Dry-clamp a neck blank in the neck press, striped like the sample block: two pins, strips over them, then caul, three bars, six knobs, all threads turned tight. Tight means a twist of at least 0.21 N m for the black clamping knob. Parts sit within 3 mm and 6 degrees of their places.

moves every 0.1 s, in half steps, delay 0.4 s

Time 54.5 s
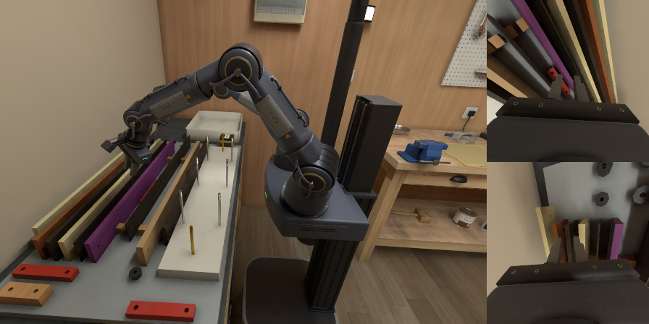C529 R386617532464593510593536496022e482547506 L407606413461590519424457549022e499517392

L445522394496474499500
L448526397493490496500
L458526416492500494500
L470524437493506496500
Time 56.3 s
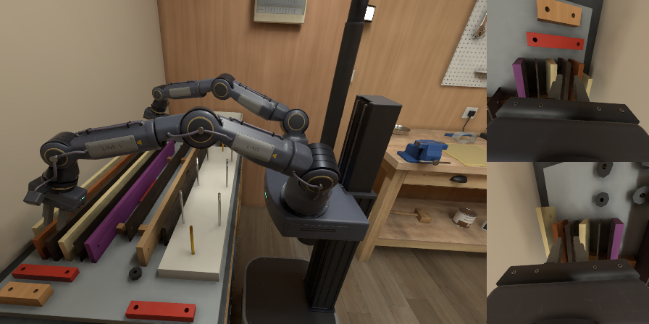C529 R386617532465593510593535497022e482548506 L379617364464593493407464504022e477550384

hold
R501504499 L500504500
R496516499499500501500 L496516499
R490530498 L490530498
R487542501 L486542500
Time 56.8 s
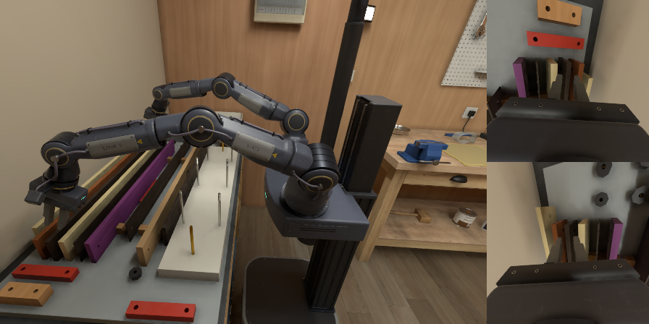C529 R386617531465593510593535497022e482547506 L380617364464593493407464504022e477550384

R487542501 L487540501
R490534501 L492534500
R493520498501500501492 L496520501500500500492
L500510500
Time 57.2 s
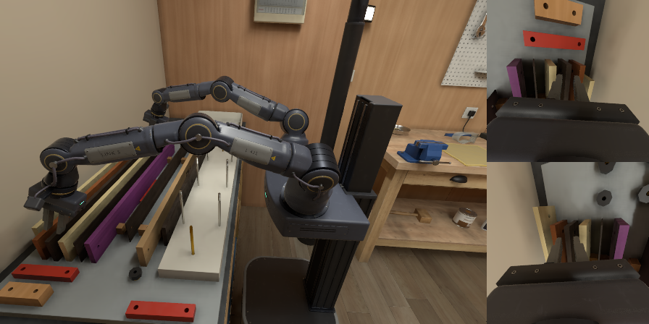C529 R384622531465593510593536496022e481551506 L377622364464593493407464504022e476554383

R503500500
hold
R503498500500500500493 L501498501500500503493
L500498500
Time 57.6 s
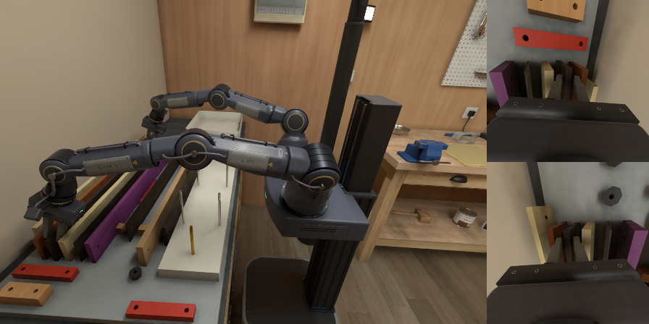C529 R382629531465593510593536496022e478559507 L375629364465593493406465504022e473564382

R500498500499500501493 L499498501500500503493
hold
R500498500500502503500
hold
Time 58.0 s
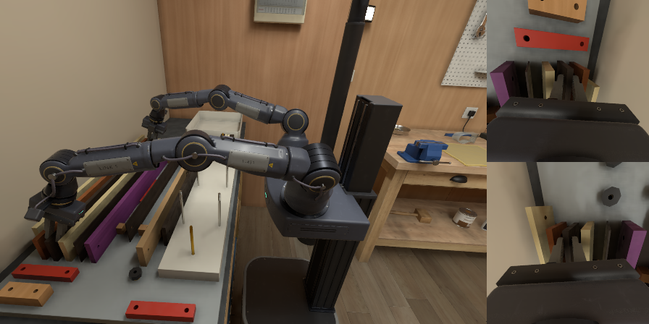C529 R382629531465593510594535497017e478560507 L375629364465593493406465504017e473565382

hold
R501496510 L500494511
R501492521 L501490521
R500488525 L500486525
R500484517 L498482518
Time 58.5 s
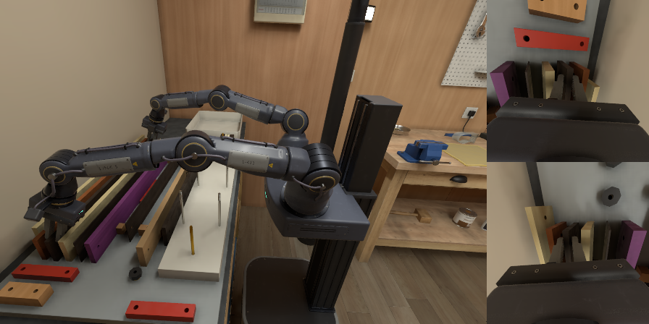C529 R382629531466593510594535497017e478560507 L375629364465593493406465504017e473566382

R500482497 L497482497
R500480477 L499480479
R501480466 L499480467
R502482468 L499480467
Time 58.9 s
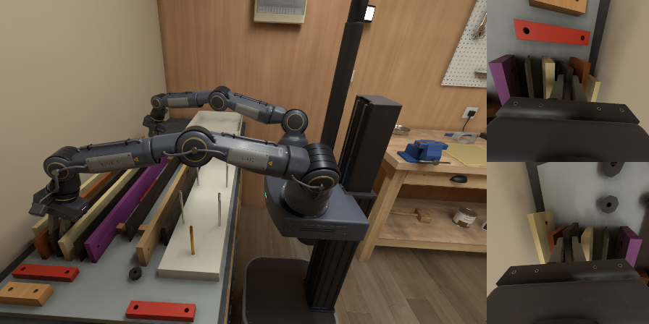C529 R382628535466594510594534497016e478562509 L376628368466594492406466504017e473563384

R503482472 L502480473
R506482483 L505480485
R510482502 L507480504
R514482520 L511478520500500503492
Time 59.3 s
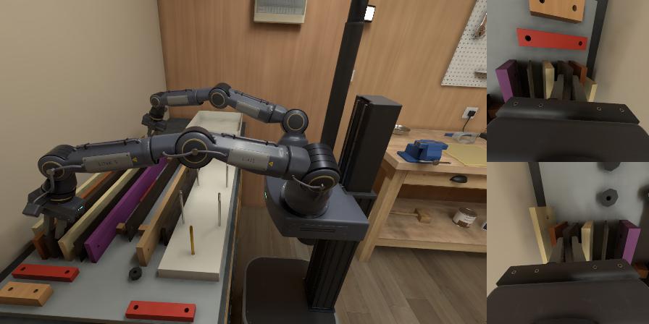C529 R383625531466593510594535496016e478558507 L376626363466594493406466504016e473563382

R516480529500500503492 L514476529
R517480523 L517474523
R517478509 L517472509
R520470492 L520468495
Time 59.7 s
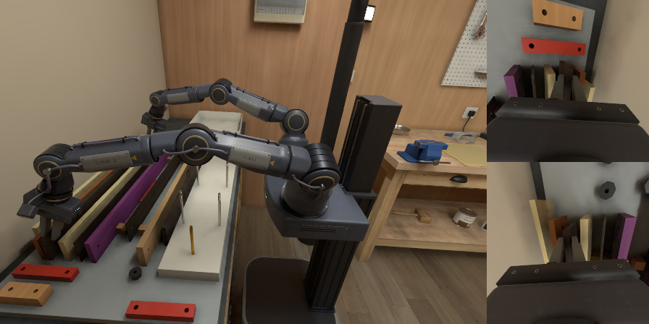C529 R384623529465593510594535496015e479553505 L377624361465594493406466504015e474560381

R531436489 L530436491
R545406495500500503500 L545406495500500503495
R561414500500500511500 L562414498500500511500
R572444500501500516500 L575444500501500516500
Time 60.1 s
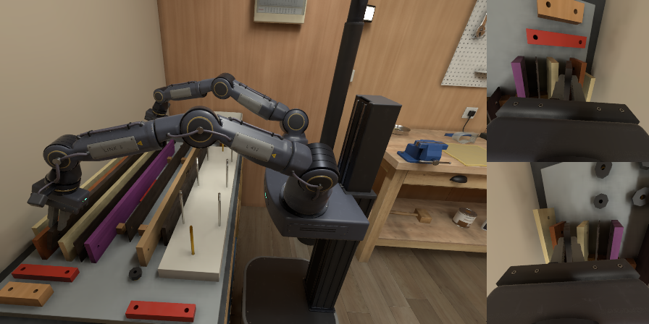C529 R387618532465593510593536496012e483545506 L380618364465593493407465504012e478548384

R579462499500500517500 L579462499503500517500
R591466499494496523500 L589464497508504520500
R605468496487492527500 L605468499512508524500
R619466496484490529500 L619466499516510529500
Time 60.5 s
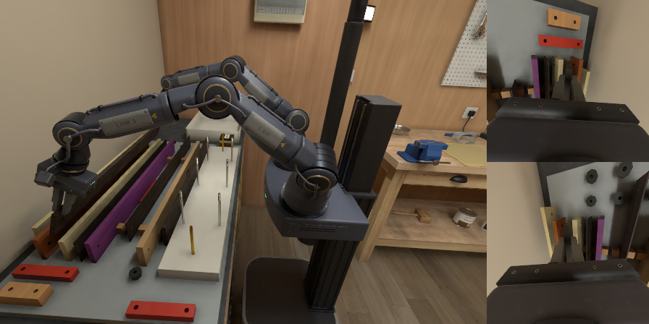C529 R397603531460591511591541496012e492530505 L390603363459591493409459504012e486532385

R620466498485490531500 L622466499516512529500
R606470495488490528500 L608472499514512526500
R585476496491492522500 L586478500512510521500e596486447
R568482498491492517500e577494528 L568480501511510517500e577492467
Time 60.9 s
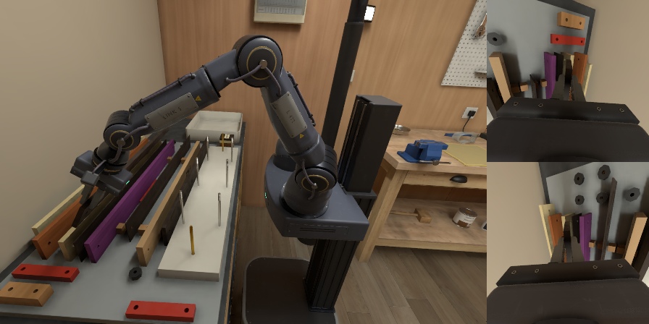C529 R417596530444583504583556497012e514511510 L410596363444583499417444503012e508511379

R565482498491490517500e572494514 L565482501508510517500e571494476
R562482495493492518500e562494504 L564482500507508519500
R564484497494492520500 L564484500507508519500
R559484495495492518500 L559484501505508517500
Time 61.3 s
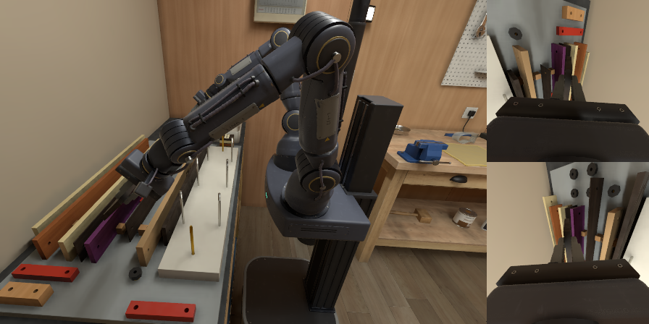C529 R439591530429570494570571497013e541504523 L432591362430570512429429502012e534504363

R557486495494490520500 L559488501507510519500
R567496497494488528500 L568496501509512527500
R576502496494488537500 L576502501508514537500
R579508496495488544500 L579508501506512544500
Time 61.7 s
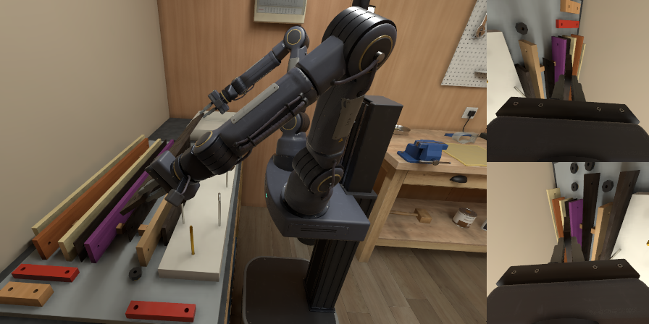C529 R453588529421560487561579497013e555502524 L446588362422560519439421502013e549502360

R578516494498492549500 L578516500505508548500
R575532497500496552500e432550602 L575532500502504551500
R562548498502498545500 L562548501502500545500e396584381
R551562498501500538500 L551562501502500540500e412620354
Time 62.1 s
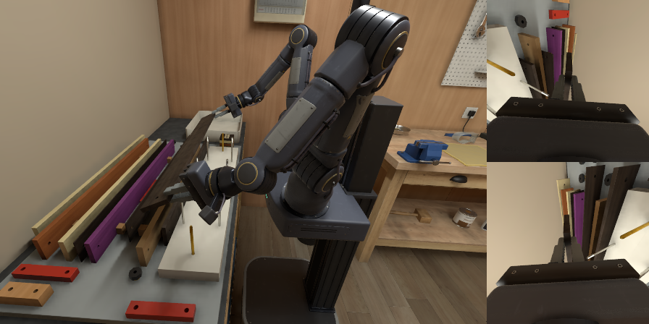C529 R469588529410537479538593498013e560501521 L463588362412537529462408501013e554501362

R534566498500500525500 L534566498502500526500e440622377
R516564499 L516562499
R504542499 L506540500500500503500
L503516500
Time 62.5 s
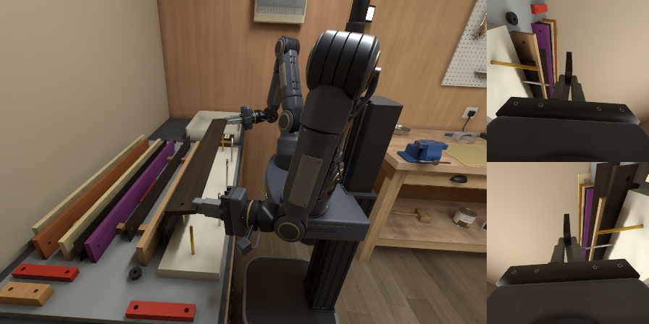C529 R482596528403508478508600500012e549510538 L475596361405508530492400501012e539510347

hold
hold
hold
hold
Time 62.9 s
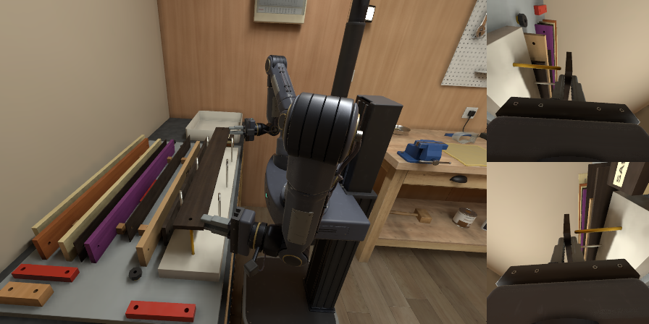C529 R485606528402500478500600500012e541530558 L478607361404501529499400500012e529530329

hold
hold
hold
R501500499 L500498500500500503500
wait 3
R503502500 L503502500
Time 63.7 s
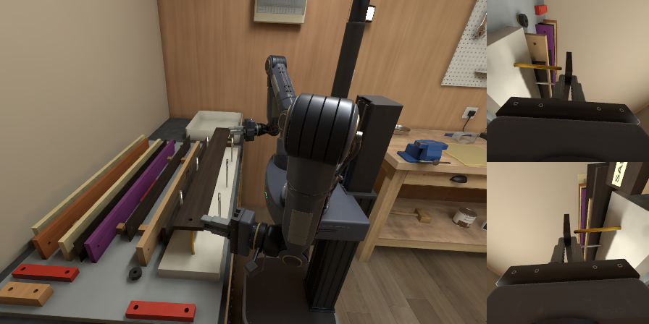C529 R485607528402501478501600500012e541530558 L478607361404501530499400500012e529530329

R503506500 L503506500
R503508500 L503508500
R503508500 L501508499
R504508499 L501508499
R504508499 L503508497
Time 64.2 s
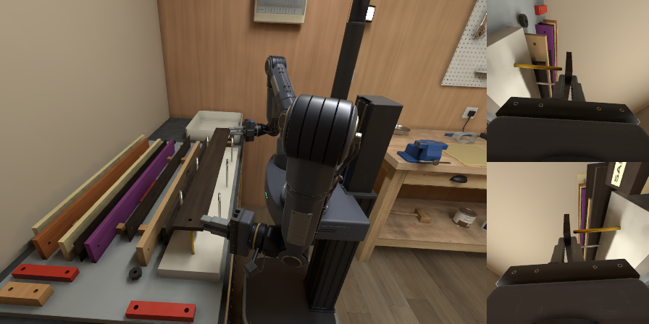C529 R485607528402500478500600500012e540532559 L478608361404501530499400500012e529531328

L504504499
hold
hold
R501512499 L501510499
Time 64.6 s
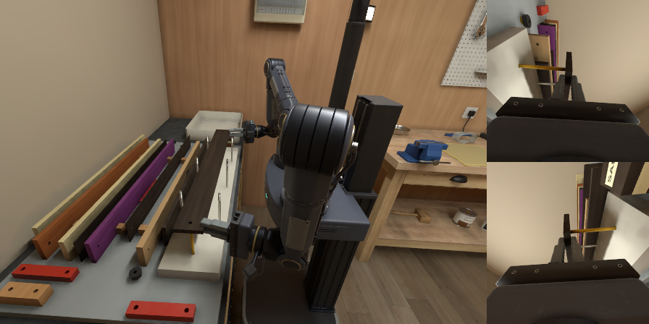C529 R485609528402500478500600500012e540534560 L478610361405501530499400500012e528533327

R501526499 L501524499500500503500
R501540501 L500538500
R501548501 L501546501
R501552499 L503552500
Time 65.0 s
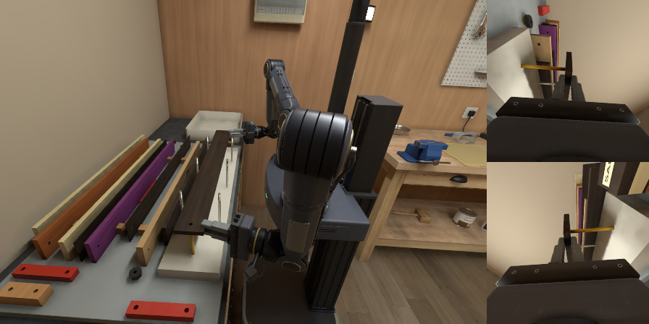C529 R485610528402500478501600500012e539534561 L478611361404501530499400500012e527534326

R501550499 L503550500
R503542500 L501540499
R503532500500500500510 L500532500501500499510
R500516500500500494509 L500516500500500492509
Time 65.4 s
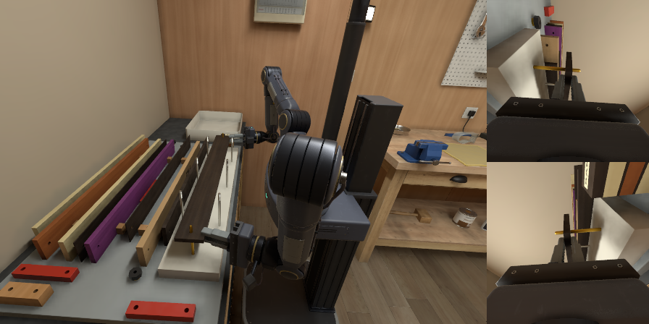C529 R485619528402500478500600500012e537545566 L478619361405500530500400501012e524544322

R499504501500500486500 L500504500500500486500
R499500501499500479500 L500500500500500480500
R500502500499500476500 L500502500500500475500
R501504501499500473500 L501504501499500470500
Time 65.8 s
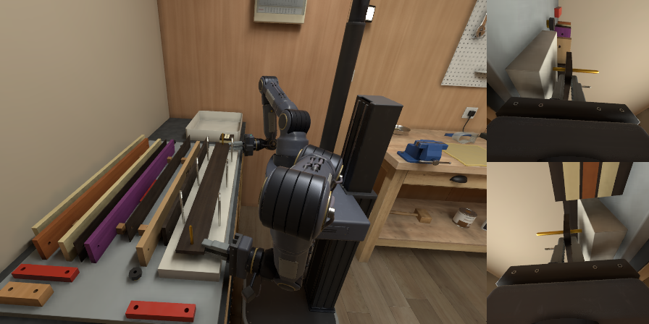C529 R485628528402500478501600500012e535556570 L478629361405501530499400500012e522555318

R503504500499500470500 L503506500499500470500
R508504500500500480500 L507504499499500482500
R511500500499500490500 L511500500499500490500
R513498499499500493500 L514498500499500493500
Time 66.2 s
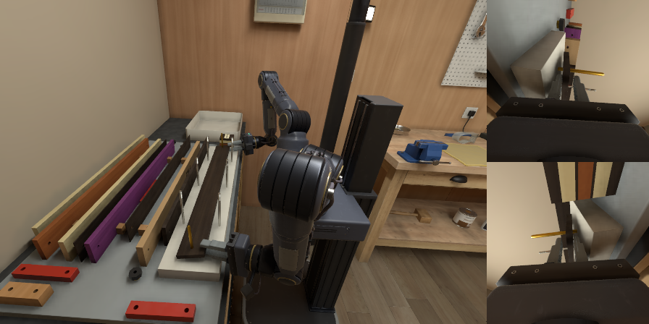C529 R484630528404518478518598499021e533544564 L478630361406518530481402501022e521543324

R516500499500500492500 L516498499499500493500
R517500500 L517498500
R518498499 L518498499501500499500
R518498499 L521498499
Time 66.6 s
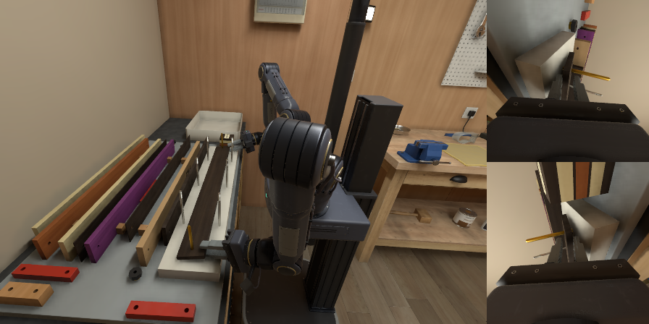C529 R486631528407530478531595498021e534537561 L479631361409531529468405501022e522537327

R518500499 L521498499
R514500500
hold
hold
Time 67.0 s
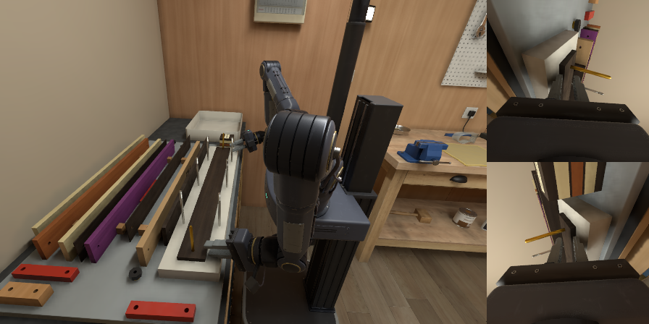C529 R488631528408533478534594499021e535536560 L482631361410533529466406501021e523536327

hold
R497472511497496494500 L497472489502504493500
R493442524496490487500 L493442476503510486500
R487414535492486480500e537370389 L486414469506514480500e555372603
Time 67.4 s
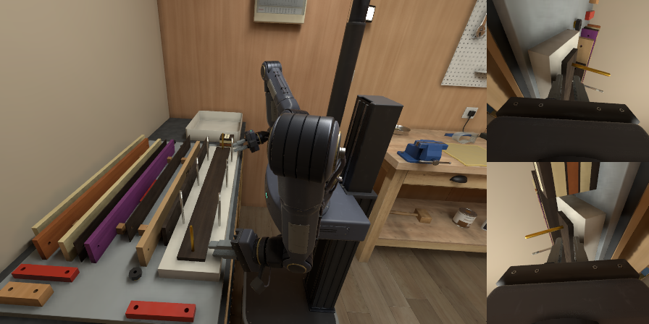C529 R491631528408533478534594499021e536536561 L484631361410533529466406501021e524536327

R481400538491484473500 L479400464508516473500
R473408532492488463500 L471410473505512462500
R469432519494494456500 L468434484504506455500
R463442511495498455500 L463444491502502453500
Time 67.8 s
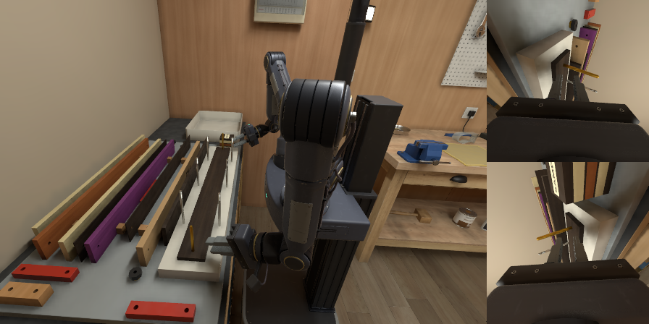C529 R489620532413540471543590498021e540518547 L482620356416540536457410501021e531518339

R462450506497500453500 L462452495499500453500
R462456504498500452500 L463456499498500452500
R462458501498500449500 L462458501498500449500
R456452501498500443500 L456452501498498443500
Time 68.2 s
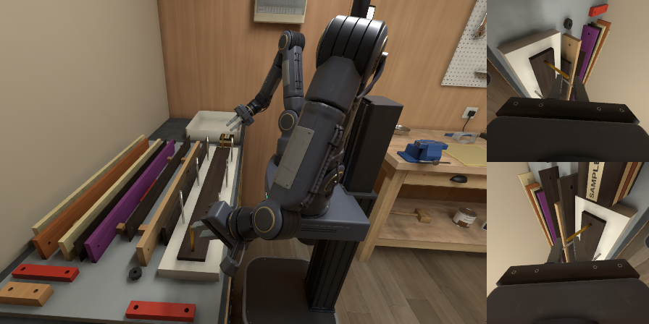C529 R483605537429560463565576498021e551504529 L476605352432560542435424502021e544504356

R462450495501500443500 L465450506495496441500
R492450460512496458500 L507448524483488447500
R533458421524488479500 L557452545468480461500
R560466401534480486500 L592460555457472467500
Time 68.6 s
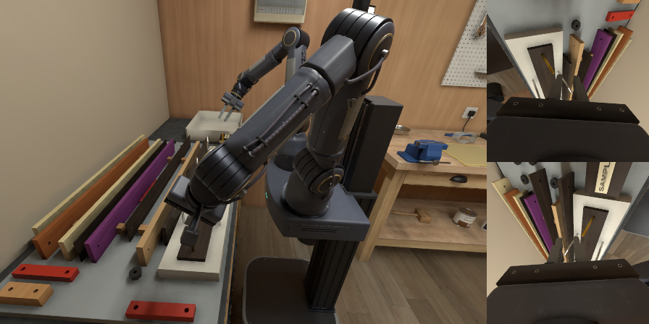C529 R474594538456581462588547498021e554502524 L467595352459581541412453504021e548502360

R560478398540474484500 L592480555454470469500
R553488393539472479500 L568502548464478477500
R550496399536474479500 L545518535479488487500
R541508419523484486500 L525514517492494494500
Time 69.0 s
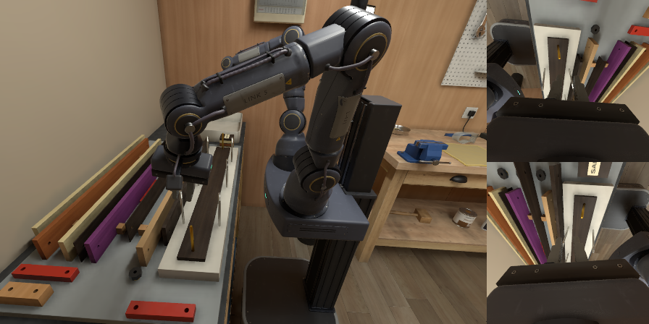C529 R476584524483595475597520510021e558501521 L474583361489598519401490496021e553501362

R531516440511492492500
R518512469 L504500501
R507504490
hold
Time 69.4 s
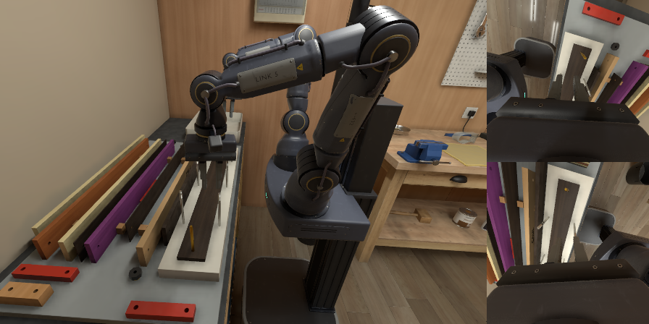C529 R486583504497600497595503530021e561501521 L484585368499600500401499486021e559501362

hold
B500500499
B498496490
B494489474
B489482457
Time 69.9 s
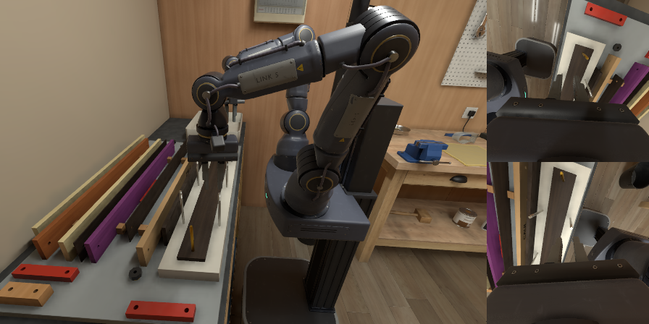C529 R488585498500600500595500531021e559501521 L485585368499600500401499485021e559501362

B485477444
B484475439
B485475440
B487478447
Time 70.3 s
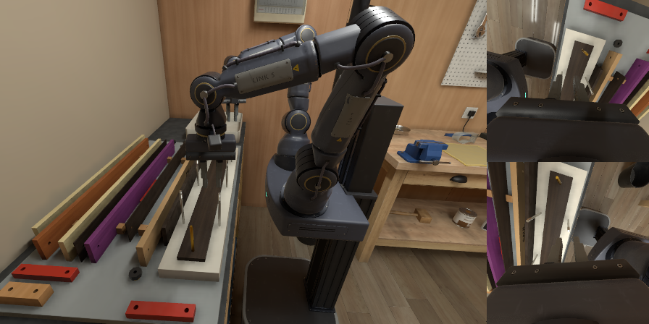C529 R491585503500600500596500528021e563501523 L483585373500600500401500489021e557501365

B489483458
B493491475
B498497490
B501499490
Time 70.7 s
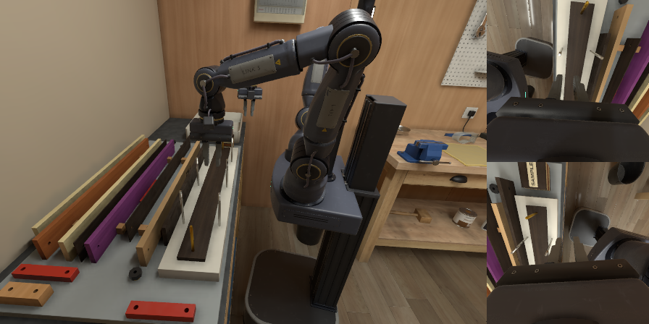C529 R514585529500600499600500509021e590501535 L480585404499600500400499508021e550501382

B502499480
B502499469
B502499458
B502498448
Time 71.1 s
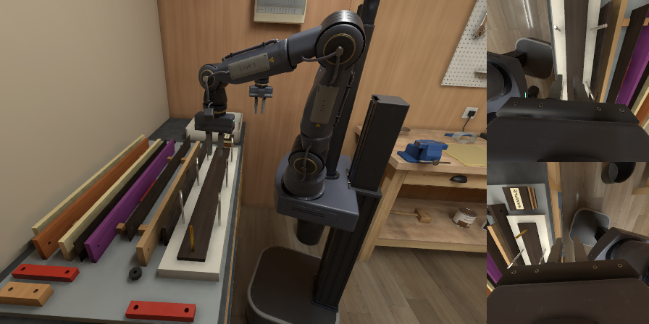C529 R522585536499600499600501502021e596501537 L481585413499600500401499515021e549501385

B502497441
B503497433
B503497427
B504497425
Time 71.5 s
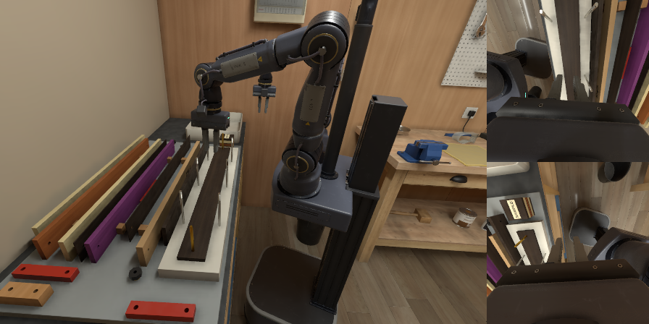C529 R529585542500600499600500493021e603501536 L476585423499600500403499524021e542501389

B504497423
B503496423
B503496424
B503497426
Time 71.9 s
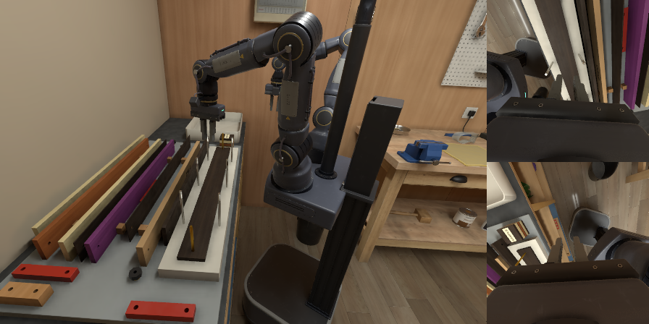C529 R546585553500600500596500473021e617501533 L471585447500600500409500543021e529501401

B503497434
B503497440
B503498447
B502499457
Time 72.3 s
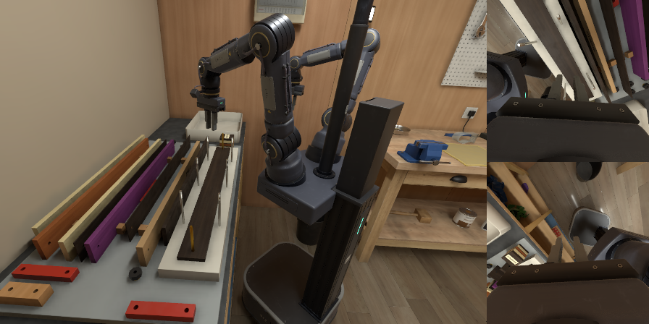C529 R569585562499600500587500452021e634501525 L471585476500600500422500563021e517501417

B501499469
B501499480
B501499490
hold
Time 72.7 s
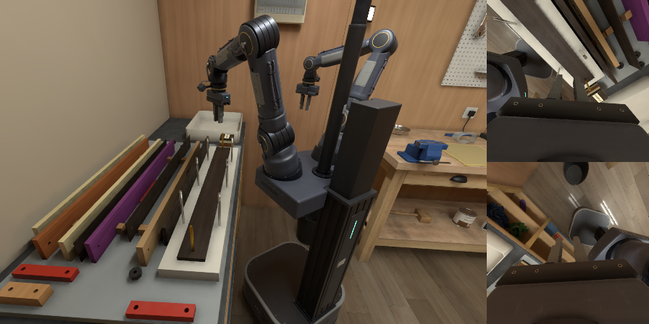C529 R588585565499600500577500436021e644501516 L476585499500600500435500576021e510501432

hold
hold
hold
hold
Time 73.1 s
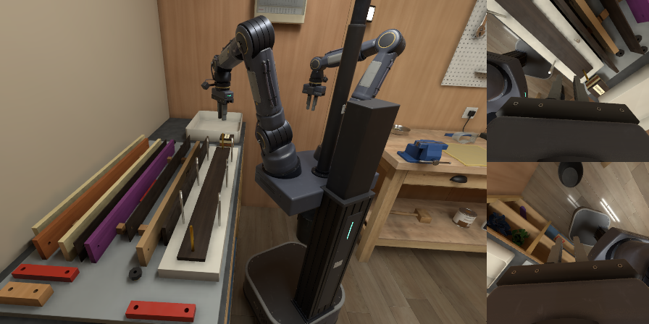C529 R595585565499600500572500431021e648501513 L479585507500600500440500580021e508501438

hold
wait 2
L478498488500500500503
L449500476500496500500
L421508465500490503500
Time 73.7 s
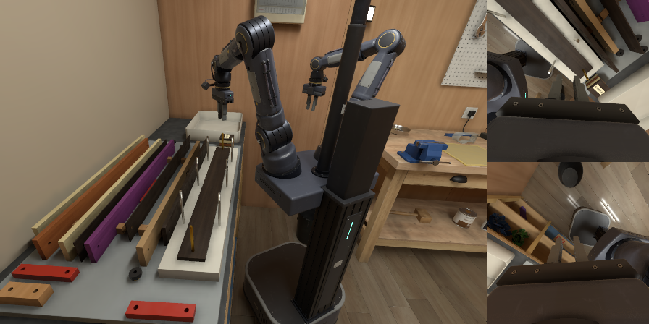C529 R595585565499600500572500431021e648501513 L478585506500600500440499580021e508501438

L403518457501484504500
L399522456500478506500
L395524454501474507500
L398524454501474507500
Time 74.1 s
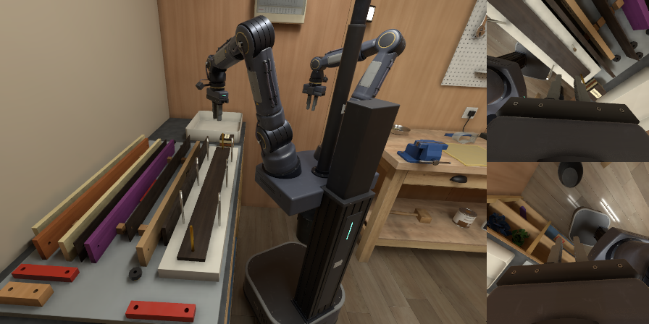C529 R595585565499600500573500431021e648501513 L471585503499600500439499579024e508501438

L395526451501472507500
L398526454503470509500
L398526457503470509500
L395528454503468509500
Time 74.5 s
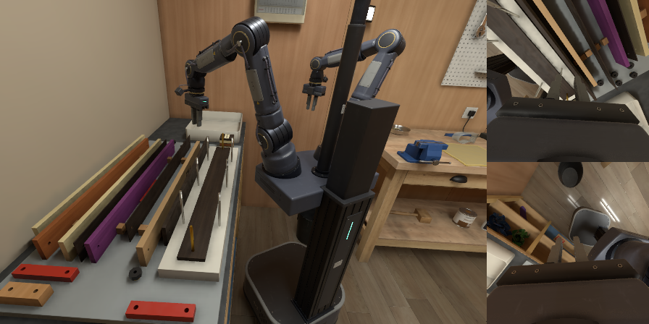C529 R595585565499600500573500431021e648501513 L448590494496600501426496567024e505501444

L396530456504468507500
L396530456506468509500
L396530456504470510500
L399530456504472507500
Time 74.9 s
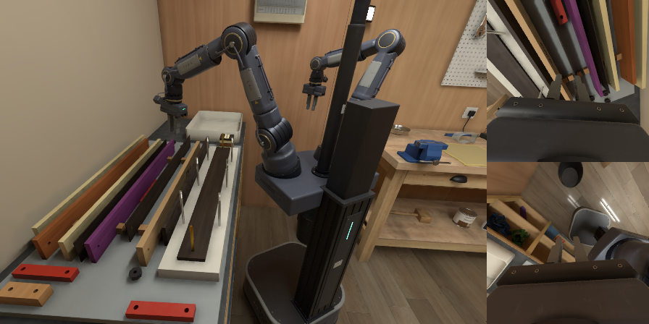C529 R595585565499600500573500431021e648501513 L425596484491600500413492549024e496504453

L396530456504472507500
L399532459506474509500
L400532460506476509500
L402534459506480506500
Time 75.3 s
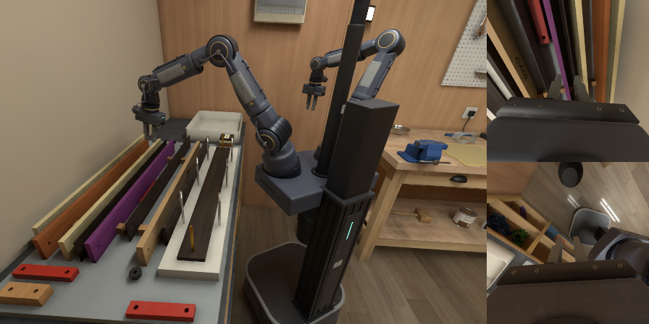C529 R595585565499600500573500431021e648501513 L402603475485599500405486528024e483512462

L403538460504486504500
L421536467503492503500
L444530479
L472514491
